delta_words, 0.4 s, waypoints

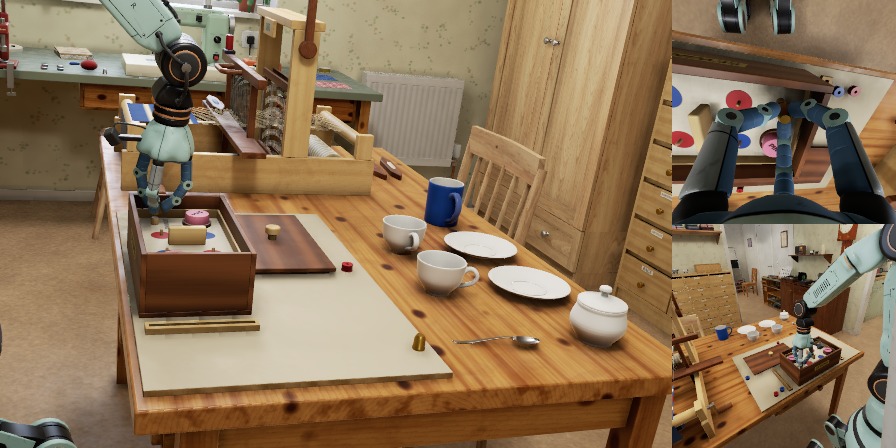R -259 417 1262, -13 99 8, 4 -8 100, 12, tips 0 -13 145, 12 7 145, -12 7 145. Base. Camera 524, 4 31 95, 99 -12 0

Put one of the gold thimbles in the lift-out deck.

R left 2 down 5 near 2 tipaway 1 tipright 2 close 12t500517490i478488485m524488483 B500500500
